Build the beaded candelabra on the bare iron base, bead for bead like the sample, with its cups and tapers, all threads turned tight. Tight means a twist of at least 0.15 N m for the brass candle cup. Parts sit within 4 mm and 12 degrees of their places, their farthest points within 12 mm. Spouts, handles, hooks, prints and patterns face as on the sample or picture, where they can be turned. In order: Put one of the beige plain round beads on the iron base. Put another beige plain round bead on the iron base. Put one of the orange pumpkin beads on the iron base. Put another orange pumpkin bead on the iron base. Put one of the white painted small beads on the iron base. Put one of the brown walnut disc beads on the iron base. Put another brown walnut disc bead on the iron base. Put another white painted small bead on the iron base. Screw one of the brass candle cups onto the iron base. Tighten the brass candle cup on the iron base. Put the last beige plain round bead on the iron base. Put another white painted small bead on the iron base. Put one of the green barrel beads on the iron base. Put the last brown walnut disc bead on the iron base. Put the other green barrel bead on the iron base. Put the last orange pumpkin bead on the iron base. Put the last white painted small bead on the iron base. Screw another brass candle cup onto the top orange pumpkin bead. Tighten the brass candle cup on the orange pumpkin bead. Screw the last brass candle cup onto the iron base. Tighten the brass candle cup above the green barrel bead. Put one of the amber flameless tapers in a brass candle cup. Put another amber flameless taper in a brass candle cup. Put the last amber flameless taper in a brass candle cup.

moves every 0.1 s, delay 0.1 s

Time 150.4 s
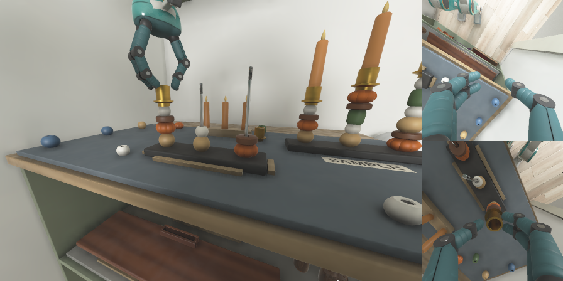C515 R473486331501600497427499432031t500476645i512524646m488524646e540420298 L399488295500600500402500478042t500530646i512471646m488471647e363444228 E496516

R529484478501507500500t500499500 L456517479500494500500
R538491472501509500500i500501501e547485494 L455517479500493501500
R542496469500510500500t500498501m500501500e554498500 L456516479500493501500e499519467
R543498469500510500500e555506501 L459516480500494500500e500518471
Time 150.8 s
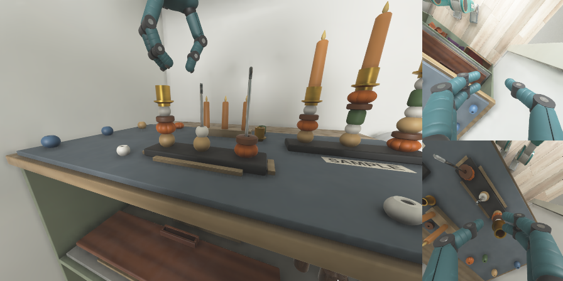C515 R486481321500600499420499441032t500475645i512524646m488524646e559414296 L380496285500600500405500468042t500530646i512471646m488471647e362452213 E496516

R542499470501510500500e550502494 L463514483500495500500e502514475
R540500471500509500500e543497487 L473510487500496501500
R534500474500508500500e537500488 L484506492
R525500481500506500500e527507495 L493502497500499501500
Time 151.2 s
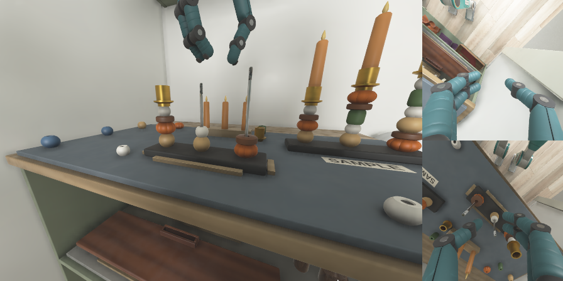C515 R504480309500600500412500453034t500474646i512525647m488525647e579414292 L366501278500600500407501462042t500530646i512471646m488471647e362456205 E496516

R515500489
R507501496499501499500
hold
hold
